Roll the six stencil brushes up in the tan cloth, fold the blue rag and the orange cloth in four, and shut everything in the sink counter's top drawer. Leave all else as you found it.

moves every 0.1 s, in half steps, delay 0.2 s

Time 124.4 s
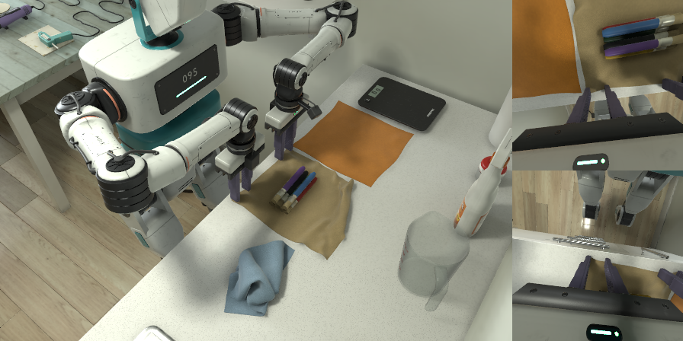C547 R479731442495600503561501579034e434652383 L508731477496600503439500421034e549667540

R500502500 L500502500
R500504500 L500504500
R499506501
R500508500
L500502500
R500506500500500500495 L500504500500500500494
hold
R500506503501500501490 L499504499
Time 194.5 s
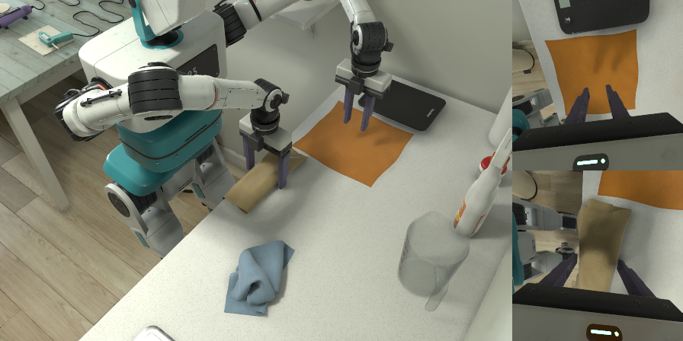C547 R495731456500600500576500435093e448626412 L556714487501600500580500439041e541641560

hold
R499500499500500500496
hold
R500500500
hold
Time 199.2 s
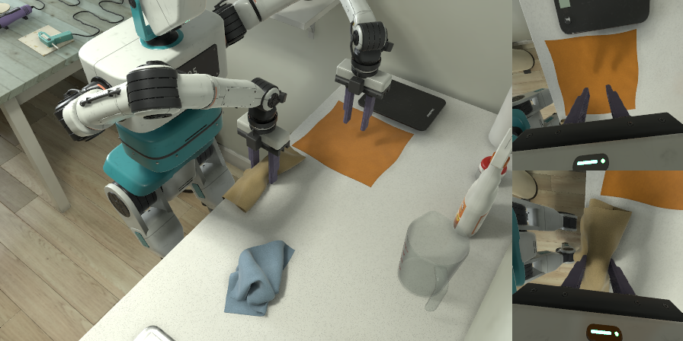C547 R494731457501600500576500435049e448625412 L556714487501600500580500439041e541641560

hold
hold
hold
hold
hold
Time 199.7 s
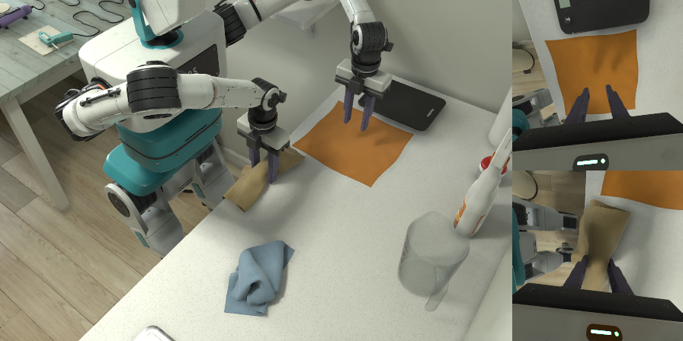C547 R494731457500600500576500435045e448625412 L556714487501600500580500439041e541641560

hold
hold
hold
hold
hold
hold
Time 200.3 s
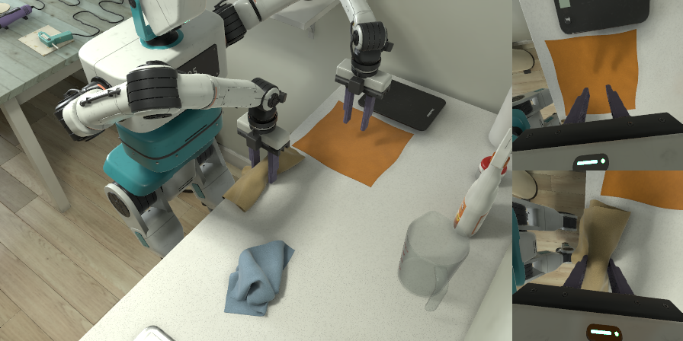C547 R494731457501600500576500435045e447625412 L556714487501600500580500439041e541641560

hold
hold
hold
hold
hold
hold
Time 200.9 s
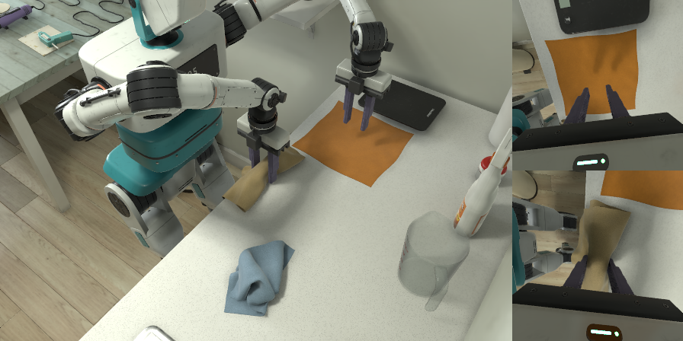C547 R494731457501600500576500435045e447625412 L556714487501600500580500439041e541641560

hold
hold
hold
hold
hold
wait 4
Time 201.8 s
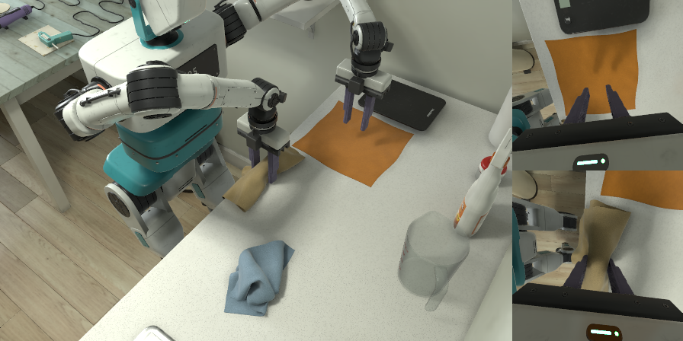C547 R494731457500600500576500435045e447625412 L556714487501600500580500439041e541641560

hold
hold
hold
hold
hold
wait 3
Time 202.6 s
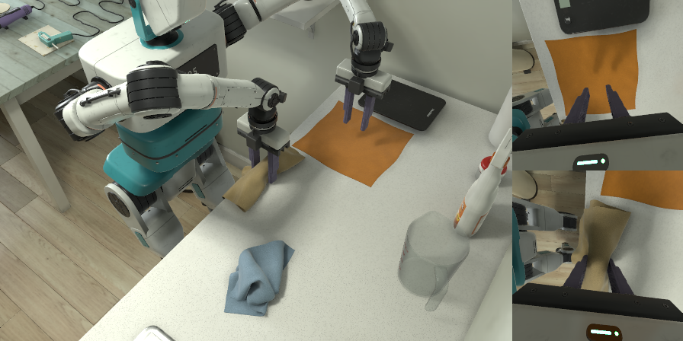C547 R494731457500600500576500435045e448625412 L556714487501600500580500439041e541641560

hold
hold
hold
hold
hold
hold
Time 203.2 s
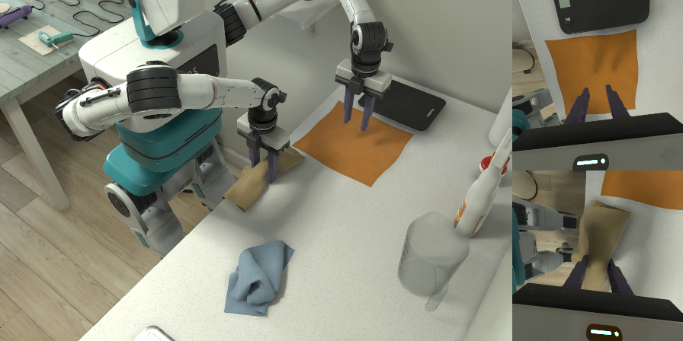C547 R494731457500600500576500435045e448625412 L556714487501600500580500439041e541641560

hold
hold
hold
hold
hold
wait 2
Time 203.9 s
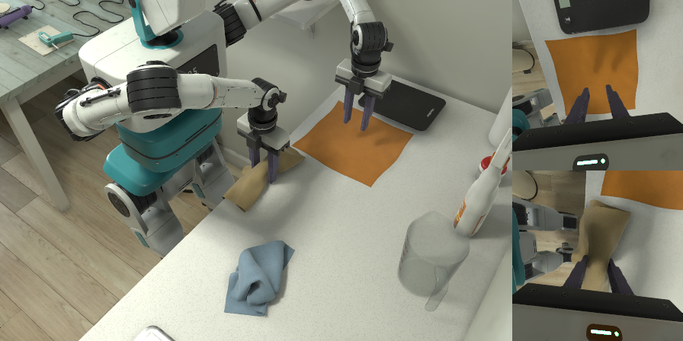C547 R494731457500600500576500435045e448625412 L556714487501600500580500439041e541641560

hold
hold
hold
hold
hold
hold
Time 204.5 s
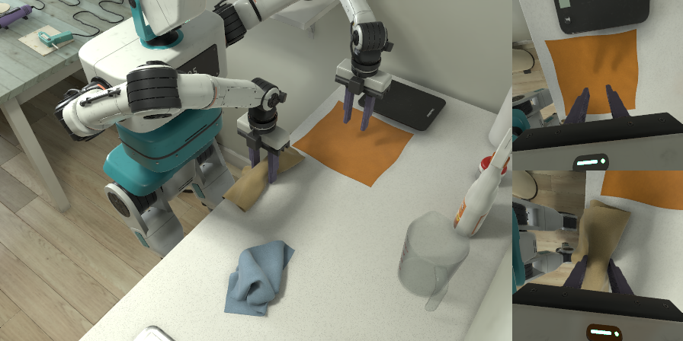C547 R494731457500600500576500435045e448625412 L556714487501600500580500439041e541641560

hold
hold
hold
hold
hold
hold
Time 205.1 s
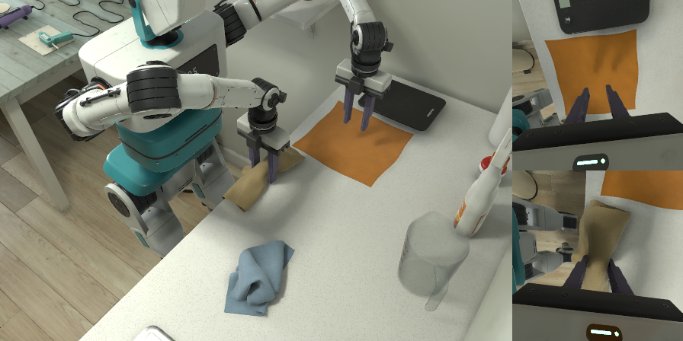C547 R494731457500600500576500435045e448625412 L556714487501600500580500439041e541641560

hold
hold
hold
hold
hold
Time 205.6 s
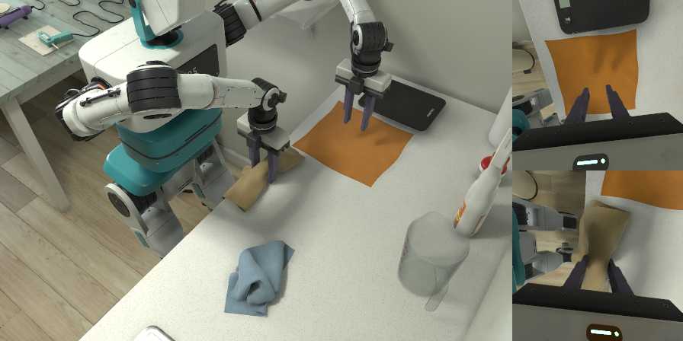C547 R494731457500600500576500435045e448625412 L556714487501600500580500439041e541641560

hold
hold
hold
hold
hold
hold
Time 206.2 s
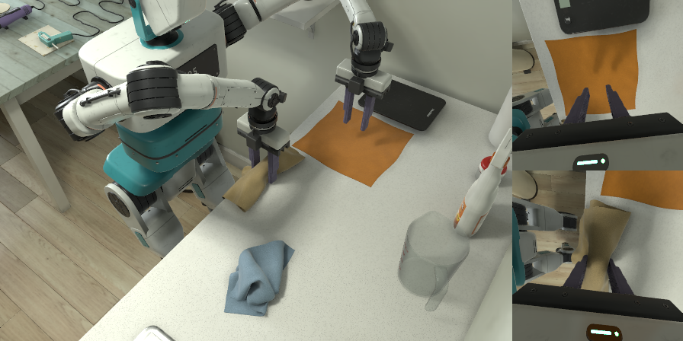C547 R494731457500600500576500435045e448625412 L556714487501600500580500439041e541641560

hold
hold
hold
hold
hold
hold
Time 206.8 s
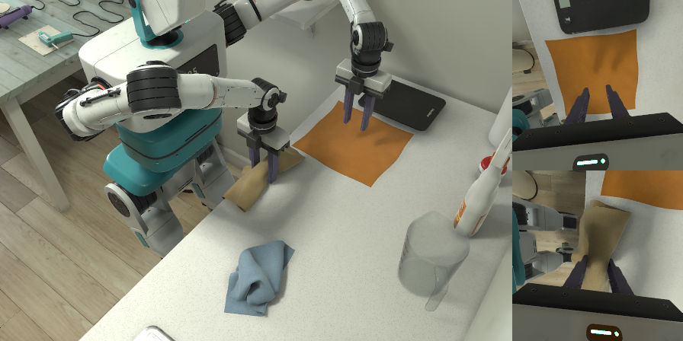C547 R494731457500600500576500435045e448625412 L556714487501600500580500439041e541641560

hold
hold
R500500500500500500497
hold
hold
R500500500500500500497
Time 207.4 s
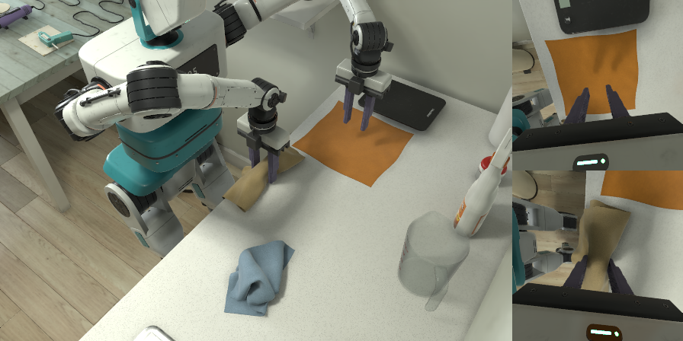C547 R494731457500600500576500435045e448625412 L556714487501600500580500439041e541641560

hold
R500500500500500500497
hold
R500502500500500500497
hold
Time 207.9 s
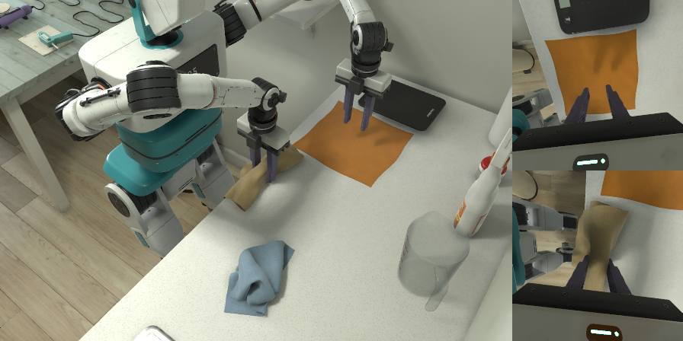C547 R494731457500600500576500435040e447625412 L556714487501600500580500439041e541641560

hold
R499500501500500500497
hold
R500502500500500500497
R500502500
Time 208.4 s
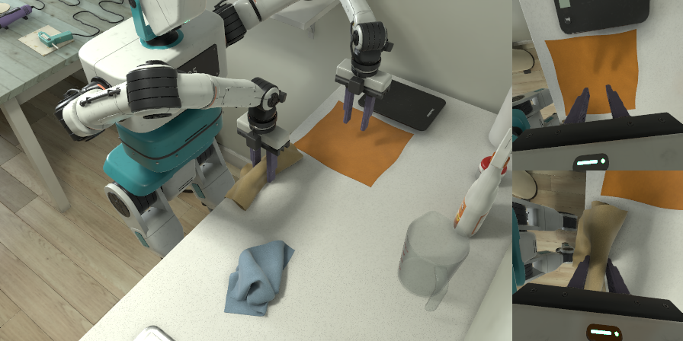C547 R494731457501600500576499435036e447625412 L556714487501600500580500439041e541641560

R500502500500500500497
hold
R500500500500500500497
hold
R501500499
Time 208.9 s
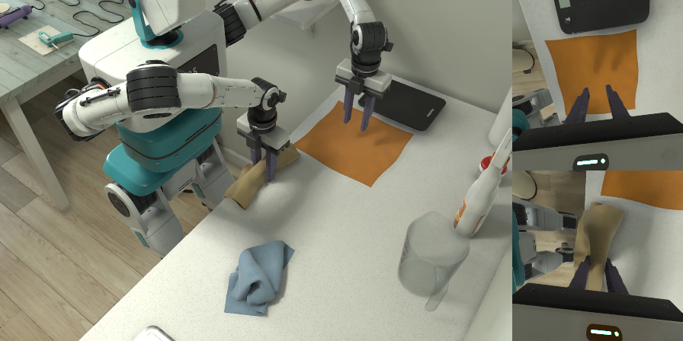C547 R494731457501600500576499435033e447625412 L556714487501600500580500439041e541641560

R510500493
R516500485
R526498478
R534496472
R537498469
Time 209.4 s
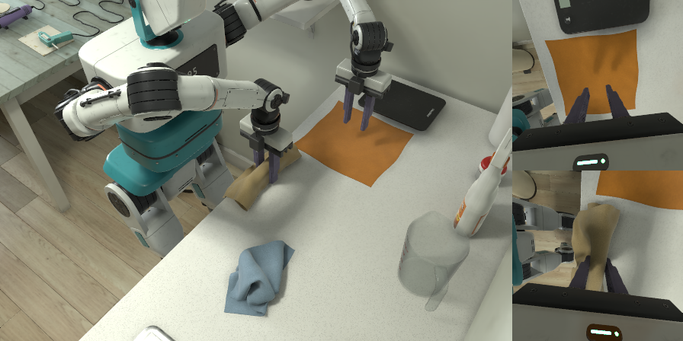C547 R497731455501600500576499435033e448626411 L556714487501600500580500439041e541641560

R540500469500498500500
R541500467
R541500467500498500500
R541500467
R541498467499498499500
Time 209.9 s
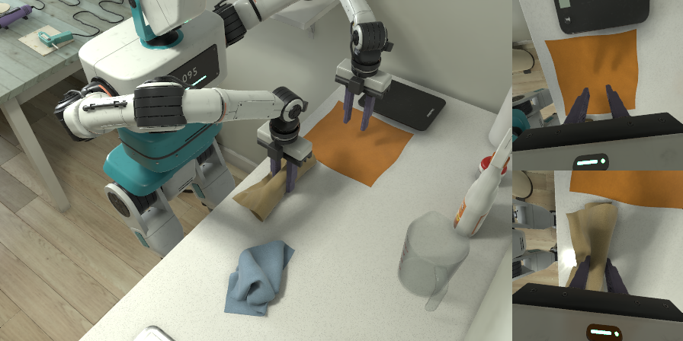C547 R508730446500600500576500436033e450631409 L556714487501600500580500439041e541641560

R541500467499496499500e513516507
R541500467
R541500470500498500500
R543498469
R541500467499498499500
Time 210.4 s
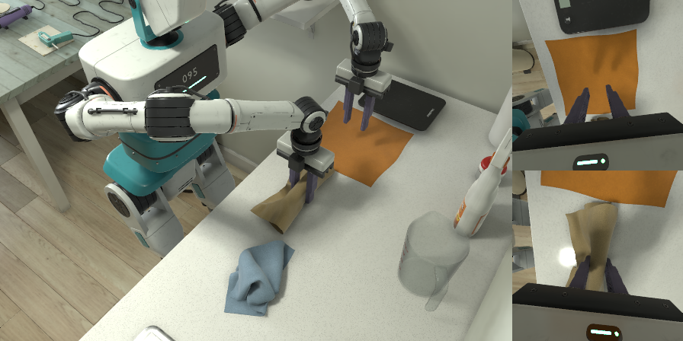C547 R519730437500600500578500437033e453637409 L556714487501600500580500439041e541641560

R539500470
R530500476499498499500
R522500485
hold
R503500497
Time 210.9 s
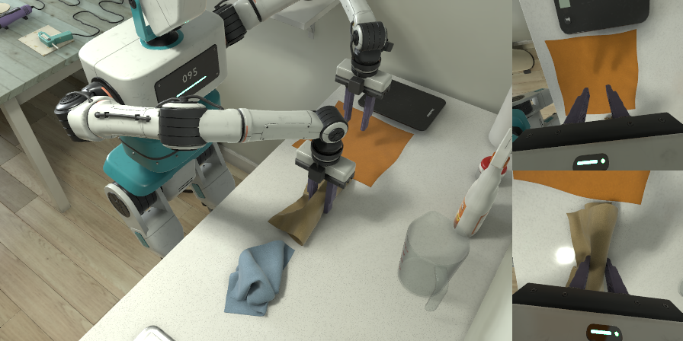C547 R529730429500600500579500439033e458644411 L556714487501600500580500439041e541641560

hold
hold
R501492499496500496496
R501484496494500492500
R500478494491500486500
R501474493488500483500
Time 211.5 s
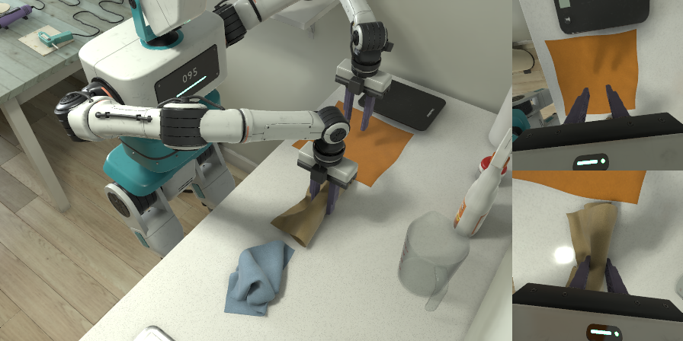C547 R530729429502600498579498439033e458644412 L557714487500600500580500439041e541641560

R504474493488500483496
R507478493488500483500
R507482493485500484497e483460512
R507484493485500484500
R507486493488500483500
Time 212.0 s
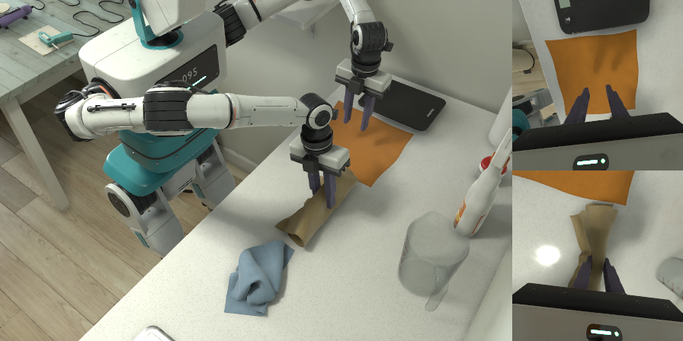C547 R531723427517598488577479440026e452634410 L556714487500600500580500439041e541641560

R504492496493500490500
hold
hold
R500500500500500500503
hold
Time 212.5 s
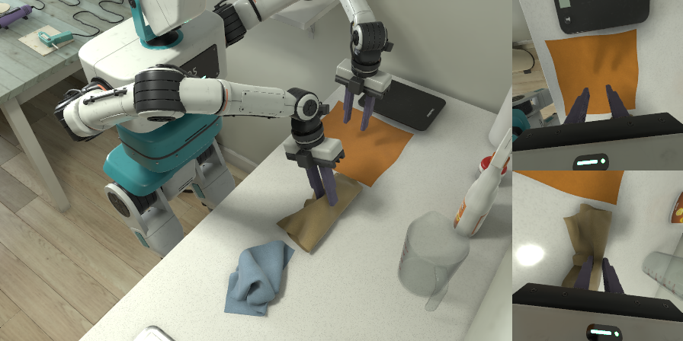C547 R532720425527594479574465443023e450627413 L556714487500600500580500439041e541641560

hold
hold
hold
hold
R498498496503500500507 L500500489497500500508
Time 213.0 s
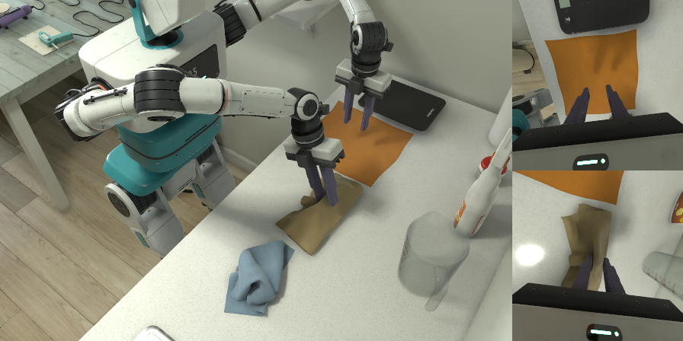C547 R532720425527594479574465443026e450627413 L556714487500600500580500439041e541641560

R494494492506500503522 L499500475496500502526
R488490486509500505500 L498500458494500503500
R487488482512500505516 L497500448492500503540
R486488479512498505500 L497502445490500502524
R484488477512498505525 L495502441490500502521
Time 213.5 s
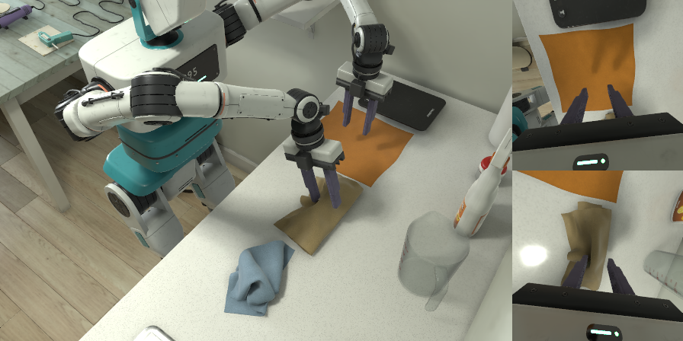C547 R531719424525595482575469441048e448628410 L556714481499600497580499439059e542641557

R479494472514500505500 L486504435492500503500
R475500466516498506530 L479506426492500503518
R472504463519498506500 L474508422493500502500e501494443
R472504463519498506518 L473510420493500502509e498494441
R473508467514498505500 L475512427493500502500
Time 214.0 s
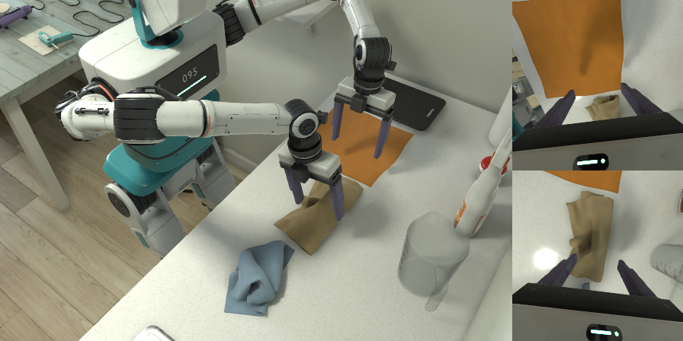C547 R525717416521598495577481439110e442631399 L553715464496599489580496440119e544641545

R481512474512500505500 L478514439493500502500
R485514481509500505500 L480518451
R490518488506500503500 L480520460496500502500
R493516490 L485518469
R496510493501500501500 L489512479
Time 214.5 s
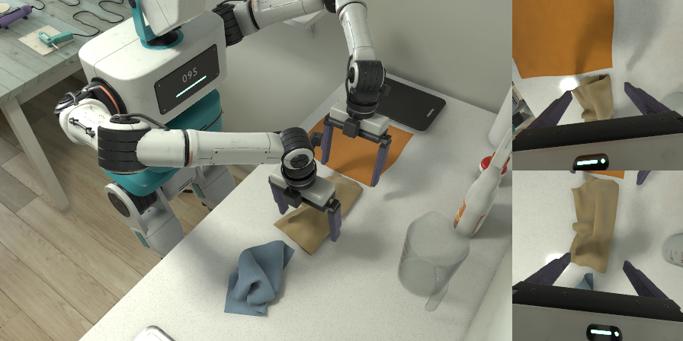C547 R519719408516598509578493438128e436637390 L546719445495599485580495440128e543642530

R497506497
L500500497
hold
L500500500
hold
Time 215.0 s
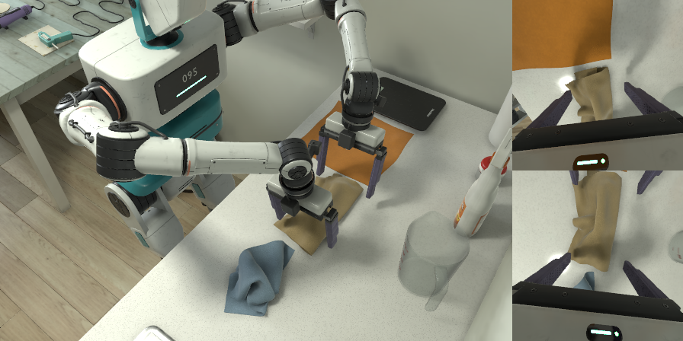C547 R518722407515598511578495438128e435639389 L544722440494598483580494440128e543643526

hold
hold
L501502501
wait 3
R500504500 L500504500
R501510501 L499510501
R500518503 L499516501
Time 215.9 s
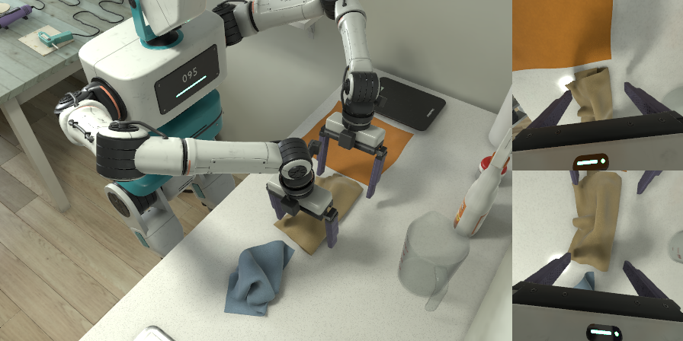C547 R518722407515598510578495438128e435639389 L544722440494598483580494440128e543644526

R500522503 L499522501
R500522503 L499524501
R502522504 L499522501
R500518503 L500516500
R501512501 L500512500
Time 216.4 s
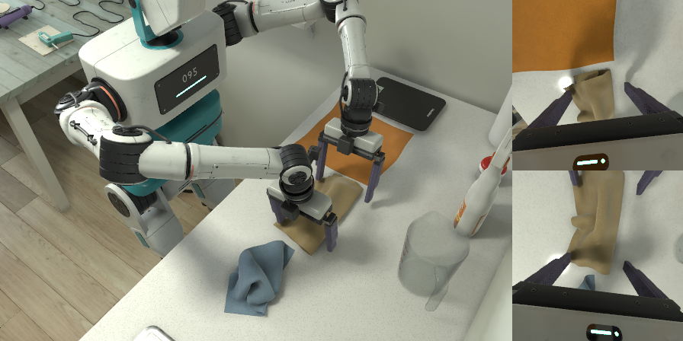C547 R518727407515598511578495438128e436641389 L544727441494598483580494440128e544645526

R500506500
hold
L500500500
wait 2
R500500500 L500502500
R500502500
hold
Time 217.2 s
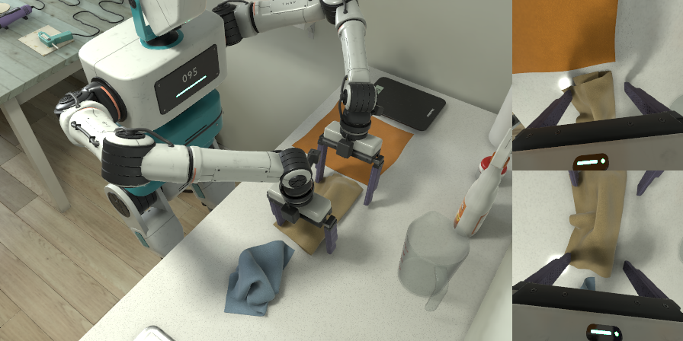C547 R518730408515598510578495438128e437642389 L544730441494598483580494440128e544647525

R500502500
R500502500
L499502501
R494502503 L496502504
R487502505 L493502510
R485502502 L492502514
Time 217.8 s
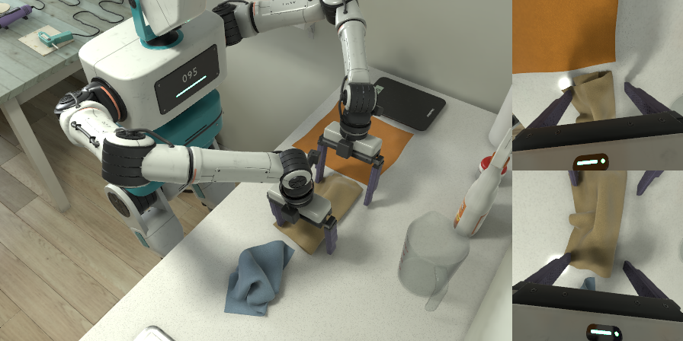C547 R518730408515598510578495438128e437642389 L543730441494598483580494440128e544647525

R486504503 L492502514
R486504503 L493504513
R483504503 L493504513
R483504503 L493504513
R485506505 L493504513
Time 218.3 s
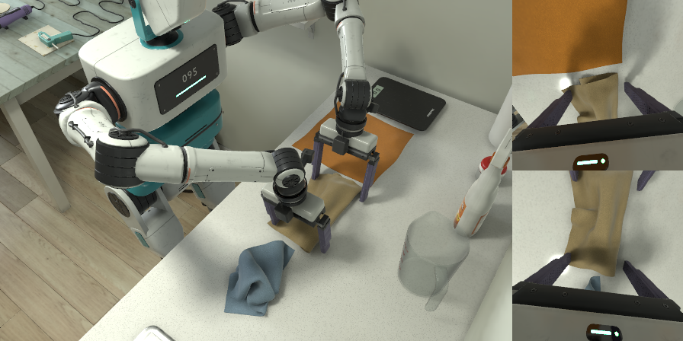C547 R514730409515598511578495438128e434641387 L541730444494598483580495440127e544646529

R486506503 L495504514
R485506502 L492504514
R485506502 L492504514
R483506503 L492506514
R483506503 L495506514
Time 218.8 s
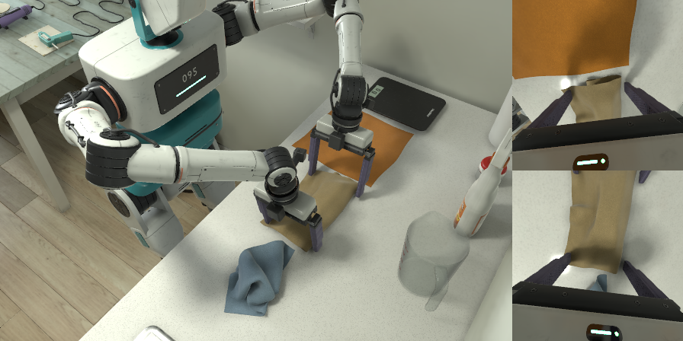C547 R510730410515598511578495438127e431640386 L539730448494598483580495440127e545646532

R486506503 L493506513
R492506500 L497504509
L499504504
R499506499
hold
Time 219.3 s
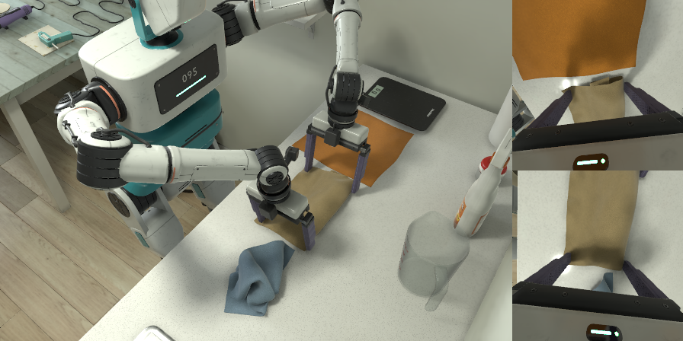C547 R506730411515598511578495438127e428639385 L537730451494598483580495440127e545646535

hold
R500504500 L503502500
R501500499497498500500 L506498500500500500500
R504492498 L507492498501500499500
R506486500497498503490 L507486498503500500490
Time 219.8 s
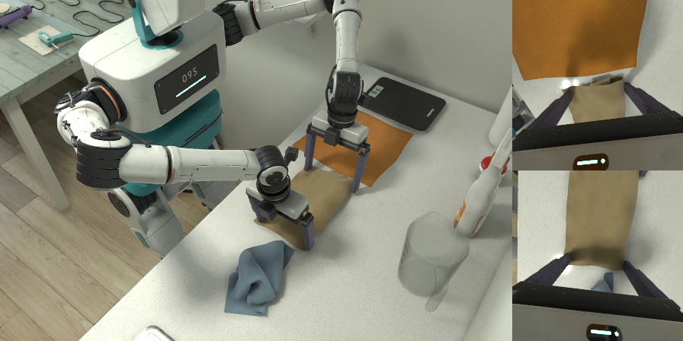C547 R506730411514598511578496438128e428639385 L537730452494598484580495440128e545645535

R510488498496498504491 L508488497504502498492
R514494497497498506481 L513494495507502498482
R515500495496500507500 L515500492507500498500
R517504494496500507481 L517504494507500498482
R515506495496500507500 L514506497507500498500
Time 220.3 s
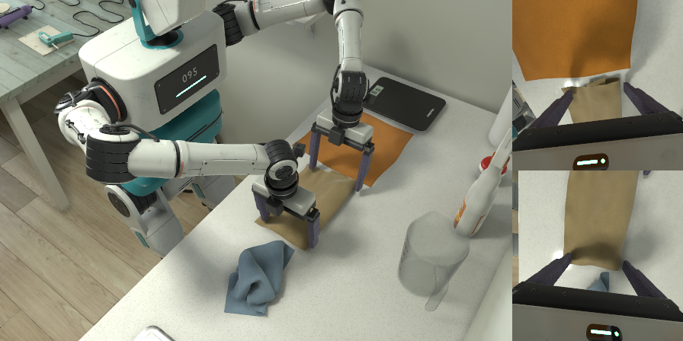C547 R509728410510599509580498439118e432638387 L540728451494599488579497439118e544645533

R511508497 L511508497507500498500
R507512498497500503500 L506512497
R504512498 L504514498503500500500
R501510499499500501500 L503512500
R501508499 L501508499501500499500
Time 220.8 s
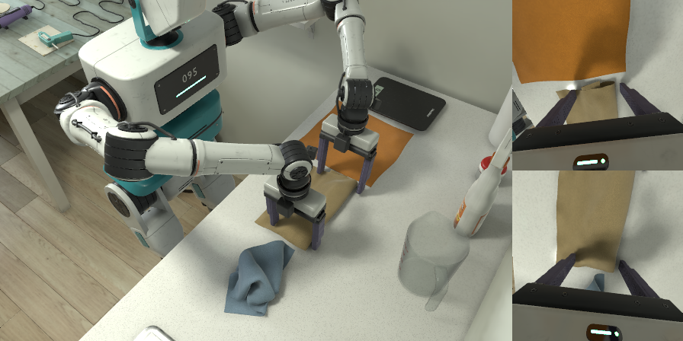C547 R512730409505600506580500440105e438640390 L543730450495600493579500439106e544645527

R500506500
hold
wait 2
R500502500500500500500
hold
R500504500
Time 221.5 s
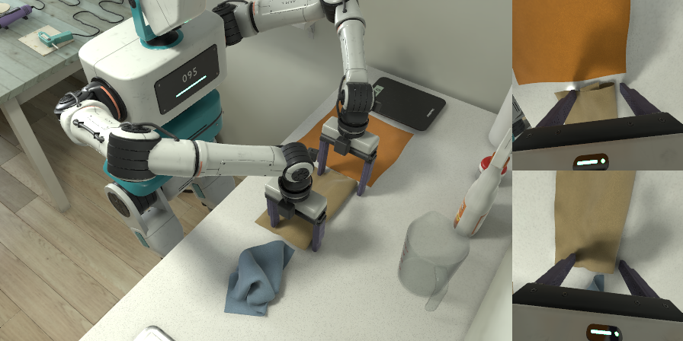C547 R512731409504600506580500440105e439641391 L543731449496600495579500439106e544646526

R500504500500500500491 L500500500500500500490
hold
R501502501
hold
hold
hold
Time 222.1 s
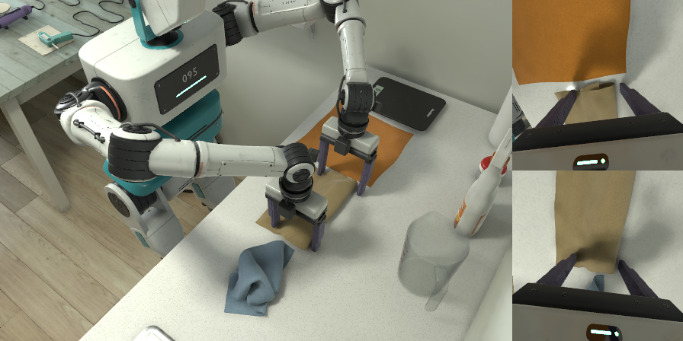C547 R512731409503600506580501439096e439642391 L543731450495600495579500439105e544646526

R500502500499500499491 L501500499500500500491
hold
R501504499499500499490 L499502499500500500491
hold
R501502499
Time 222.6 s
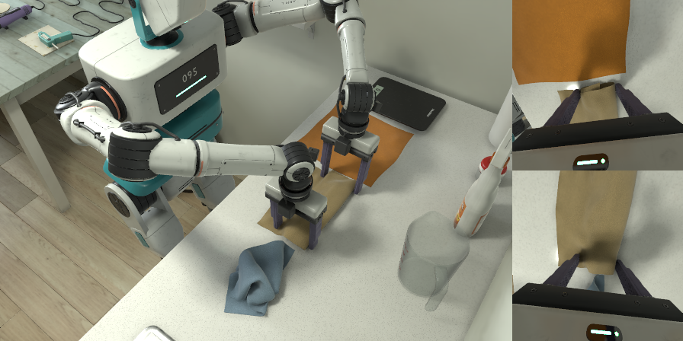C547 R512731409503600506580501440088e439641391 L544731449495600495579500439087e544646526

hold
hold
hold
R501504499
hold
R501502499
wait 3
R501504499
hold
hold
R500502500
hold
hold
R501504499
hold
hold
R500502500
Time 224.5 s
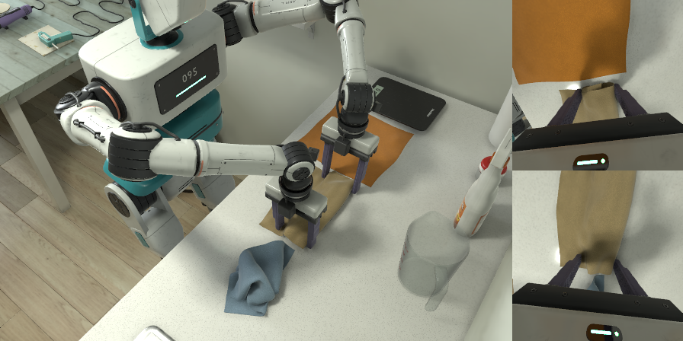C547 R512731409504600505580500440078e439641391 L543731449495600495579500439078e544646526

hold
hold
R501504499
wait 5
R500502500
hold
R501504499
hold
hold
hold
R500502500
hold
R501504499
hold
hold
hold
hold
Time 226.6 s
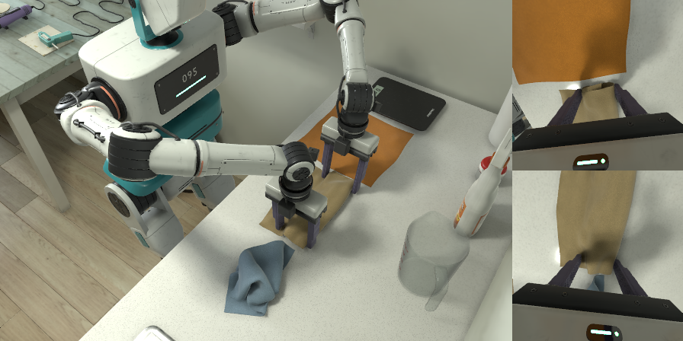C547 R512731409504600505580500440078e439641391 L543731449495600495579500439078e544646526

R501502499
hold
hold
R500504500
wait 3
R501502499500500500490 L500500500500500500490
hold
R501504501
L500502497
hold
L500500500
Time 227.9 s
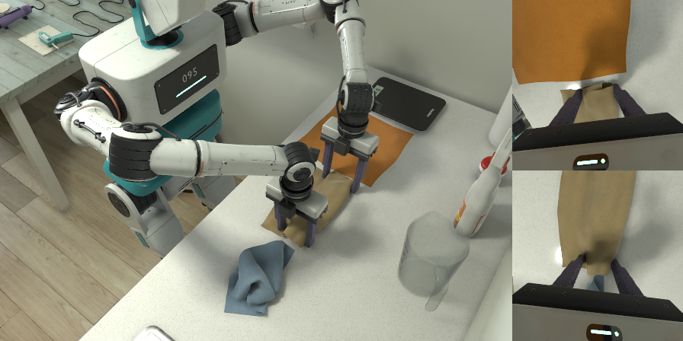C547 R512731409503600505580501440068e440642391 L543731449495600495579501439068e544646526

R500502500501500499490 L500502500500500500490
R500502500501500499490
R501504499
R501504499499500499500
R500504500499500499490 L500500500500500500490
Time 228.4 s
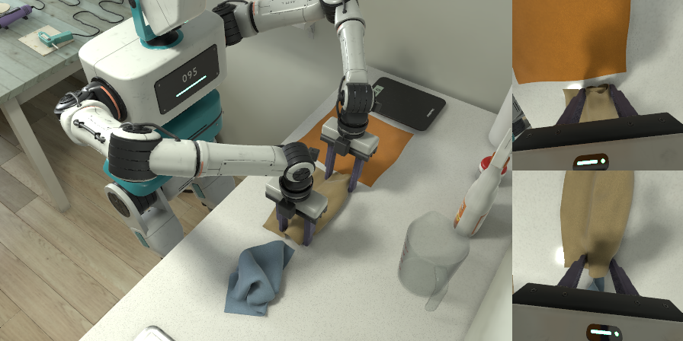C547 R512731409504600506580501440058e439642391 L543731449495600495579501439059e544646526

R500504500500500500490 L500502500500500500490
R501504499
hold
R501502499499500499490 L501502499500500500490
R503502500499500499490 L501500499500500500490
